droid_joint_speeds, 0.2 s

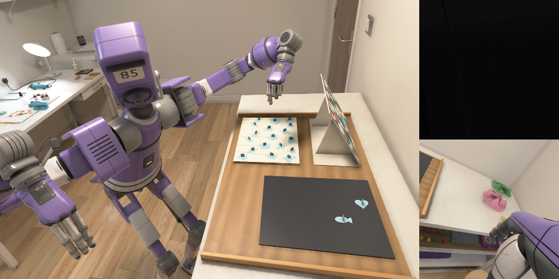R joints -32 77 113 132 101 -98 31, 316 -367 1117, 0 0 -100, 100 0 0, 96, tips 15 -12 123, 21 106 124, 4 106 125, -13 107 122. L joints 137 94 -77 89 133 -110 -67, 332 437 1089, -1 -8 -100, -15 99 -8, 25, tips 15 -19 124, 15 -74 126, 6 -44 74, -10 -41 66. Torso joints 365. Camera 850 -427 1587, -61 57 -55, 74 66 -13

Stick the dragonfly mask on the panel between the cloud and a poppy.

done
